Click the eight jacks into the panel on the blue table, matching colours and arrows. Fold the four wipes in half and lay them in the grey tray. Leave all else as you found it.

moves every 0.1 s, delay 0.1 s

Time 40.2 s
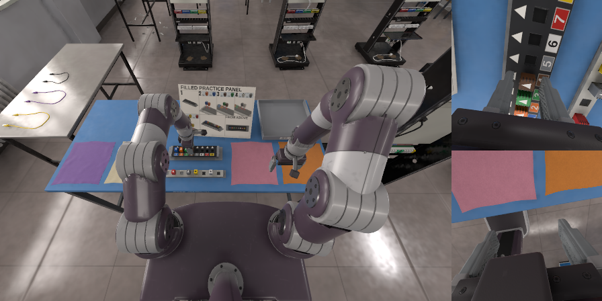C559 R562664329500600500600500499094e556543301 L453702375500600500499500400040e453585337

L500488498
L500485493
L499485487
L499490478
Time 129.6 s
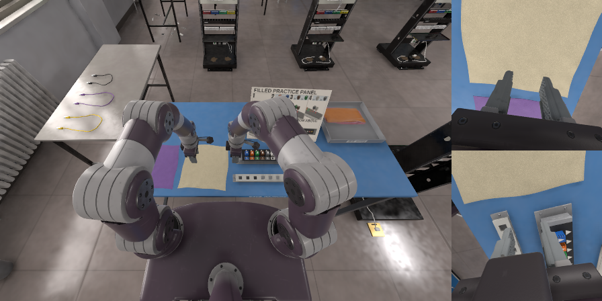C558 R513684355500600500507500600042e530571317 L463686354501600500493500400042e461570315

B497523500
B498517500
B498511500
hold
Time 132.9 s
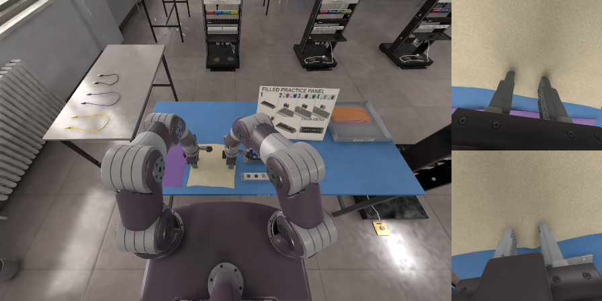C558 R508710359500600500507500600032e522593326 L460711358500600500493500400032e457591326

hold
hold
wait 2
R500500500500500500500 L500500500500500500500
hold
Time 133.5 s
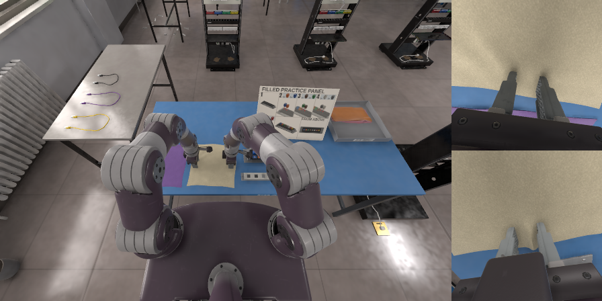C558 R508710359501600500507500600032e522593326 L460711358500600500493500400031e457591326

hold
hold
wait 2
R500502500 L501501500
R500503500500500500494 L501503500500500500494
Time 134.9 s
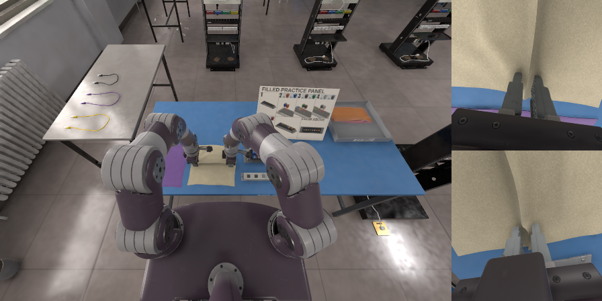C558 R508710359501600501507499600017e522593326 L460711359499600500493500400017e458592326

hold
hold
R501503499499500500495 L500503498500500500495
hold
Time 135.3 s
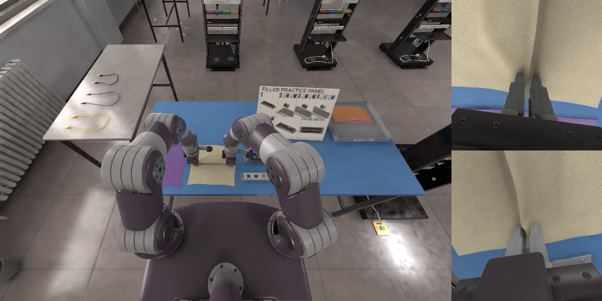C558 R508710359501600500507500600007e522593326 L460711359500600500493500400006e457591326

R501503498500500500500
hold
R501503498500500500495 L500503497499500500495
hold
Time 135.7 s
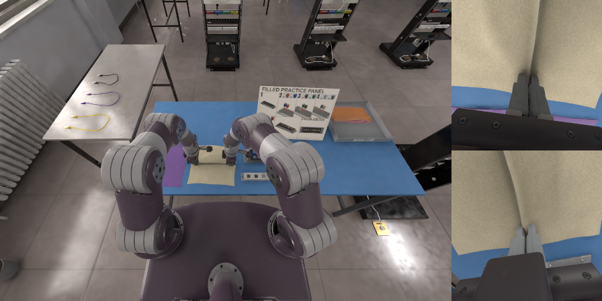C558 R508710359501600501507499600002e522593326 L460711359500600500493500400002e457591326

hold
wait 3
R501498498 L500498497
R501493498 L500493497
R501486498 L500486498
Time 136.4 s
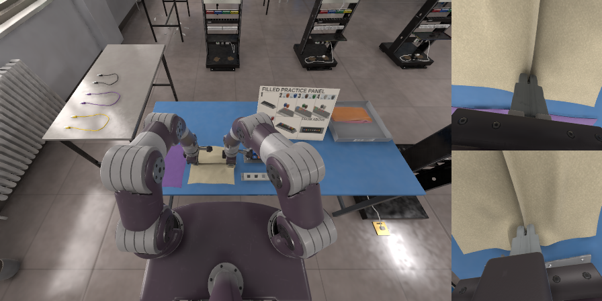C559 R508708358500600500507500600002e522591325 L460710358500600500493500400002e458590325

R501481498 L500481498
R501478499 L500477498
R501476499 L500475499
R501473499 L500473500
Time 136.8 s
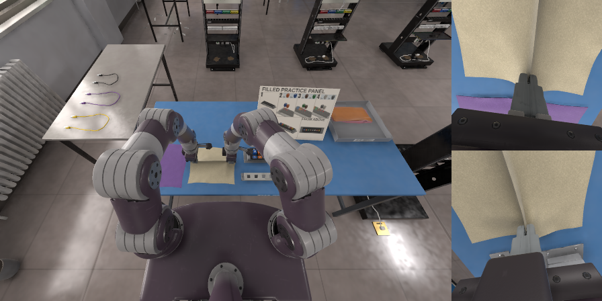C559 R508699358500600501507499600002e523584323 L460701358500600500493500400002e457582322

R500470500 L500471499
R500469499 L500469498
R501468499 L500468498
R501467499 L500467499
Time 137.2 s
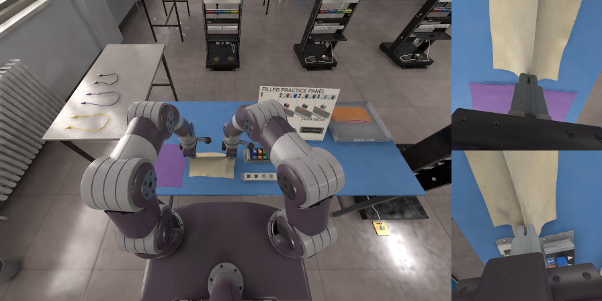C559 R508686358500600501507499600002e525574319 L460687357500600500493500400002e457572317

R501468500 L500468499
R501469500 L500469499
R501470499 L500469499
R500472499 L500471499
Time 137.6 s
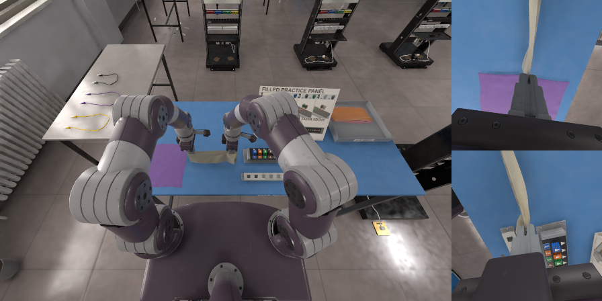C559 R508672358500600501507499600002e527564314 L460674357500600500493500400002e457563312

R501475499 L500474499
R501477500 L499477500
R501481499 L500481500
R500485499 L500485499
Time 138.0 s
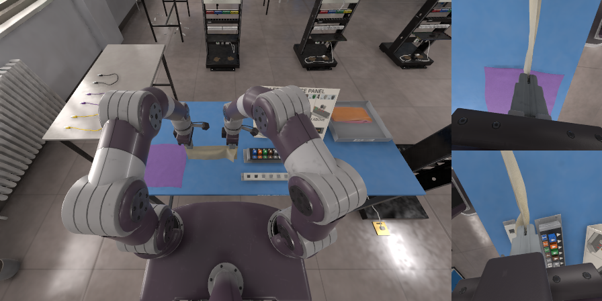C558 R508662358500600500507500600002e528559310 L460664358500600500493500400002e456557308

R500488499 L500488499
R501493499 L500493499
hold
L500499499
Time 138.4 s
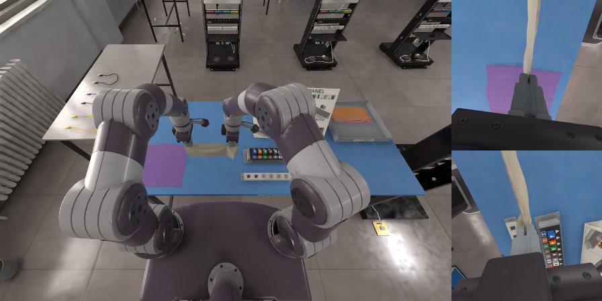C558 R508659358500600500507500600002e529557309 L460661358500600499493499400002e456556306

hold
hold
hold
hold
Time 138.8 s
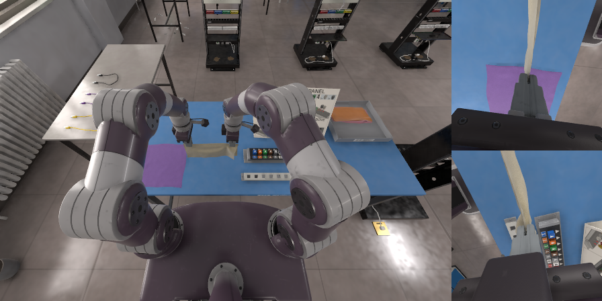C558 R508659358500600500507500600002e529557309 L460661357500600499493499400002e456556306

hold
hold
hold
hold
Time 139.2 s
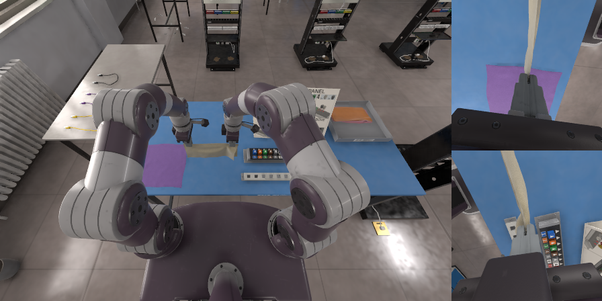C558 R508659358500600500507500600002e529557309 L460661358500600499493499400002e456556306

hold
hold
hold
hold
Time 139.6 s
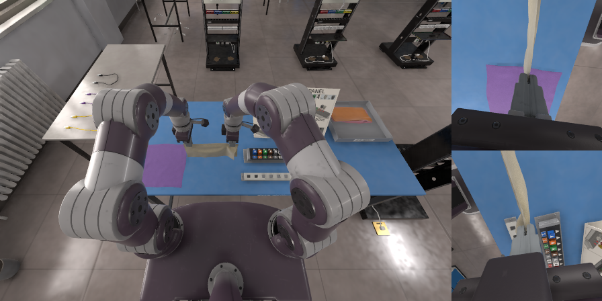C558 R508659358500600500507500600002e529557309 L460661358500600499493499400002e456556306

hold
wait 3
B500498500
B500493500
B500486500
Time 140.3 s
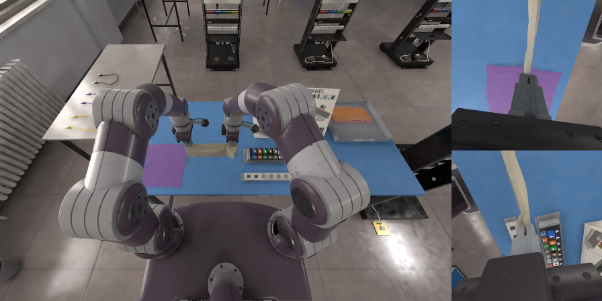C558 R508659358500600500507500600002e529557309 L460661358500600499493499400002e456556306

B500480500
B499474500
B499468500
B499462500
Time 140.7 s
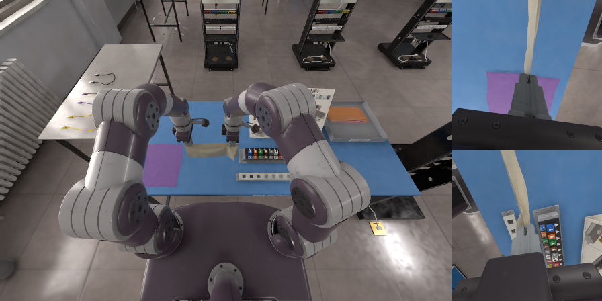C559 R509659358500600500507500600002e531557309 L460661357500600499493499400002e459556306

B500456500
B500451500
B499447500
B499443500
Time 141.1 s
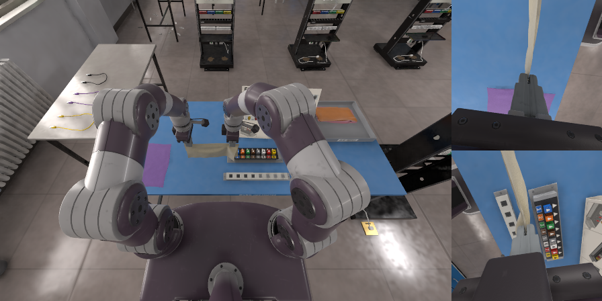C559 R509659358500600500507500600002e532557309 L460661358500600499493499400002e460556306

B499439500
B499436500
B499433500
B499430499
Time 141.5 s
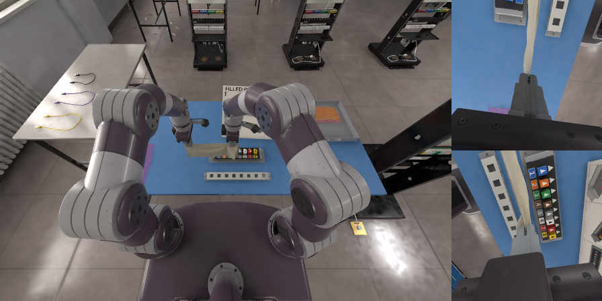C558 R508659358500600500507500600002e529557309 L460661358500600499493499400002e457556306

B499429499
B499428500
B499428500
B498428500
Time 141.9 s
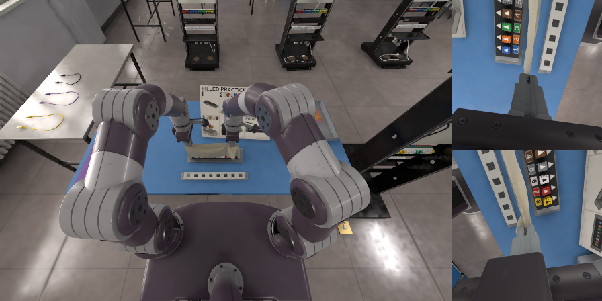C559 R508659358500600500507500600002e532557309 L460661357500600499493499400002e460556306

B498428500
B499429500
B499432500
B499434500
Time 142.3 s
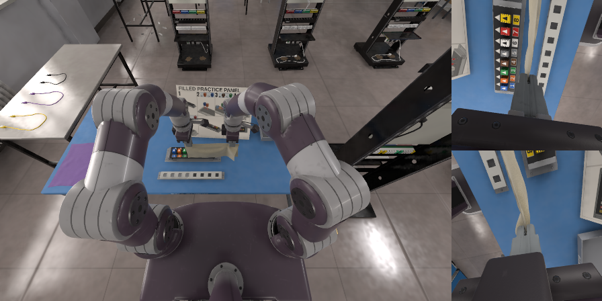C558 R508659358500600500507500600002e532557309 L460661358500600499493499400002e459556306

B499437500
B499441500
B499445500
B499449500
